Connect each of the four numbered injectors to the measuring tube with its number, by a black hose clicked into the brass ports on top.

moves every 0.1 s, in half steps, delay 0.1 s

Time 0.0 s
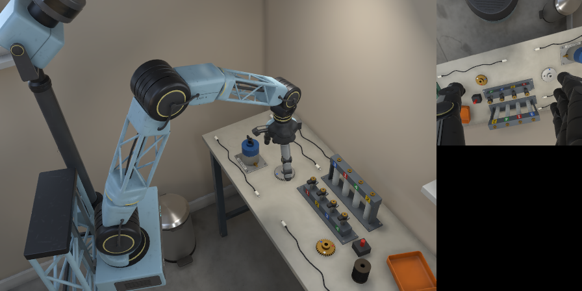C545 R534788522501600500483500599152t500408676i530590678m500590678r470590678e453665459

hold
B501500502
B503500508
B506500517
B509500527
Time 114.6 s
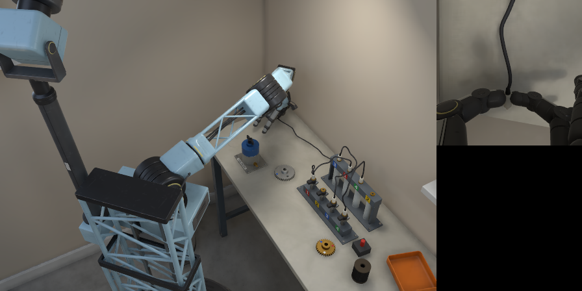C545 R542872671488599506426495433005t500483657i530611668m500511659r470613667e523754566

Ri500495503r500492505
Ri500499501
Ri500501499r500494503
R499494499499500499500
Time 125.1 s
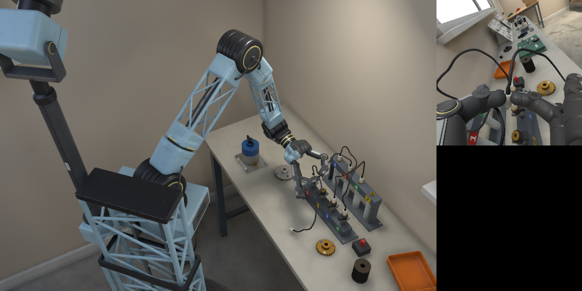C545 R574829530558530425423550460005t500483657i530603674m500511660r470594677e501700553

R530502515487490507500
hold
R501498501500498500500
hold
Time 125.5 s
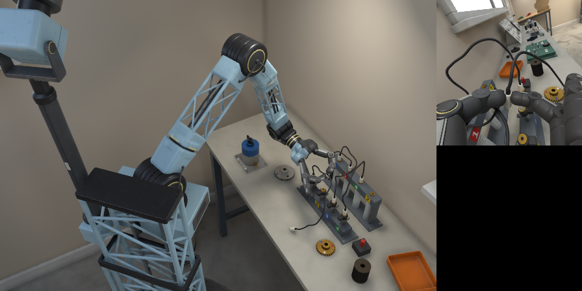C545 R580829533562527426423540451005t500483657i530603674m500511660r470594677e504704554

hold
R506514505490498507500
R513528512479496516500
R516538515474496519500
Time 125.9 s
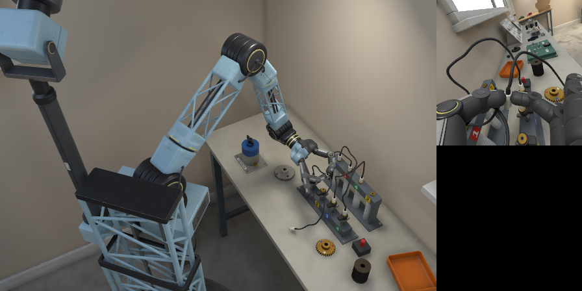C545 R581830533562527426423538449005t500483657i530603674m500511660r470594677e505705554

R516536515474496519500
R507532513476496516500
R499530513479496513500
R492528512480498509500
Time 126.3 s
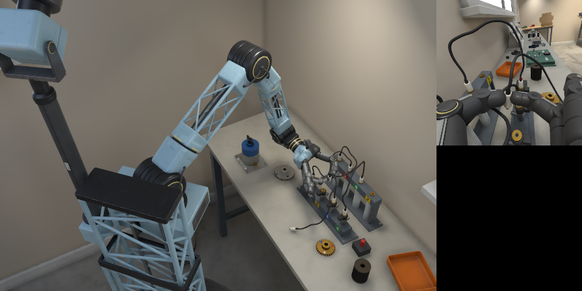C545 R583837536561521423420517442005t500483657i530603674m500511660r470594677e509715560

R488526513483498506500
R486524512483498506500
R486522509485498505500
R492514506490500502500
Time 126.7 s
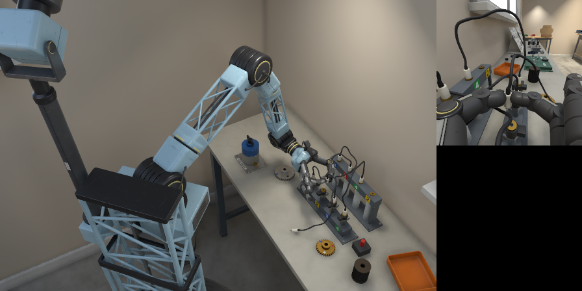C545 R581842538561515422421505439005t500483657i530603674m500511660r470594677e510724565

hold
hold
hold
hold
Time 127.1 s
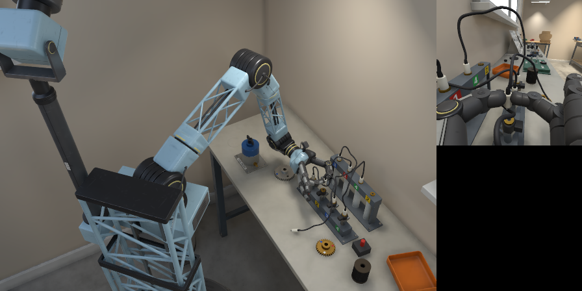C545 R580844539561512421421502439005t500483657i530603674m500511660r470594677e510727568

R506500503499488501500
R510500507497476500500
R513500510497472500500
R513502510499472499500
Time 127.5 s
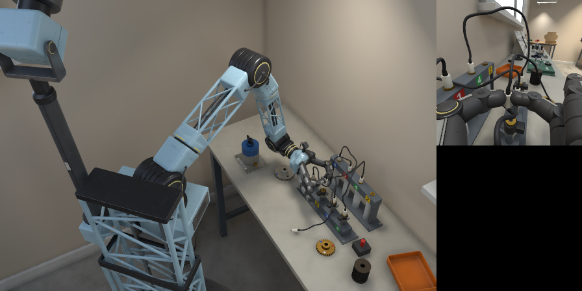C545 R582844540567511426426501433005t500483657i530603674m500511660r470594677e508726568

R514504508499472499500
R514508508497472500500
R510516507497480500500
R504522504500488500500
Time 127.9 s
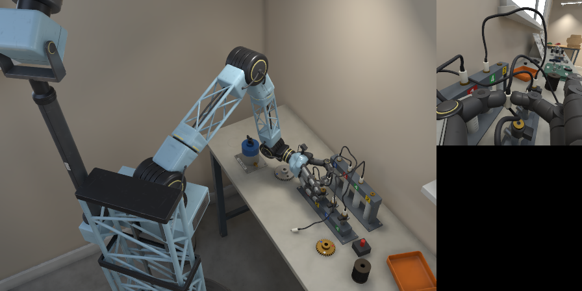C545 R585845542580510440440501420005t500483657i530603674m500511660r470594677e506726570

R503524503500492500500
R501522501
hold
R500506500
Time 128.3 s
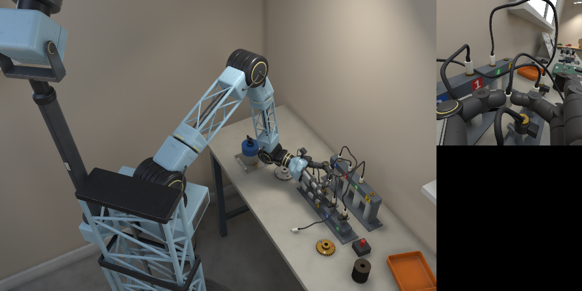C545 R586850543583510446446500416005t500483657i530603674m500511660r470594677e507730572

hold
hold
R496498493500510500500
R490498488500522500500
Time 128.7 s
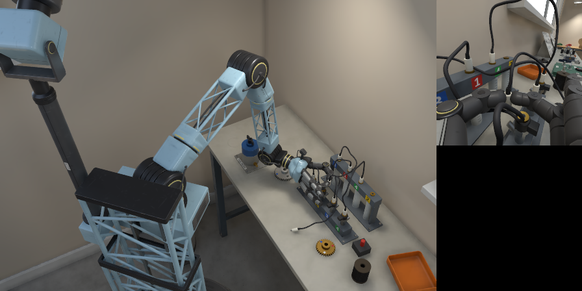C545 R586850543583510446446500416005t500483657i530603674m500511660r470594677e507730572

R488498486500528500500
R487500488500528500500e515510490
R486500489500526500500e515510490
R486500492500522500500
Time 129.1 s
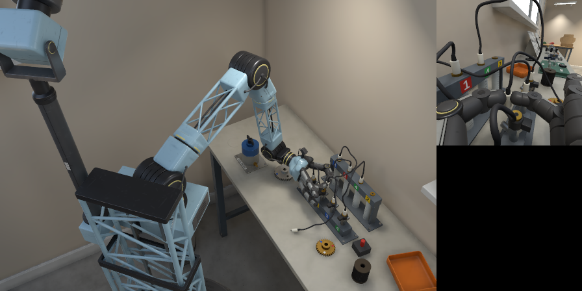C545 R583850540573510433432500426005t500483657i530603674m500511660r470594677e509731571

R486500498499520499500
R487500499499518499500
R493500499500512500500
hold
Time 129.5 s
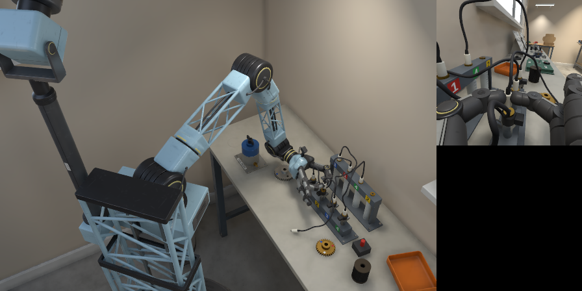C545 R580850539563509422422500437005t500483657i530603674m500511660r470594677e511733570

hold
hold
hold
R500504500t500519488m500469478
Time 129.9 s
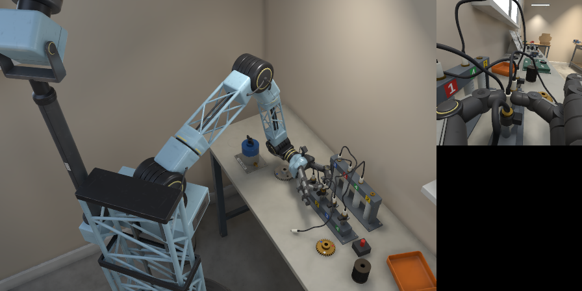C545 R580850539561509421421500439005t500483657i530603674m500511660r470594677e511733570

R500508500t500522486m500466474
R500512500m500466473
R500512500
hold
